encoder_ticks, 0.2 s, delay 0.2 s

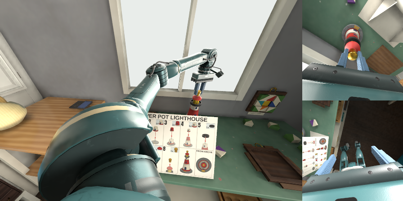R joints 112 28 -73 94 -67 115 -106, 403 -105 442, 0 0 -100, 0 -100 0, 110. L joints 101 49 -87 50 -91 103 -96, 557 460 306, -1 -1 -100, -99 14 0, 26. Torso joints 431. Base. Head 65 31. Camera 67 81 582, 36 78 -52, 91 -42 0
3322,2368,1218,3114,1288,3354,839,110,3195,2605,1054,2620,1015,3221,950,26,431,0,0,2048,2791,2404

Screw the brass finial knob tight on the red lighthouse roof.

3322,2367,1219,3114,1288,3354,839,110,3192,2606,1062,2624,1009,3223,385,21,431,0,0,2048,2791,2404
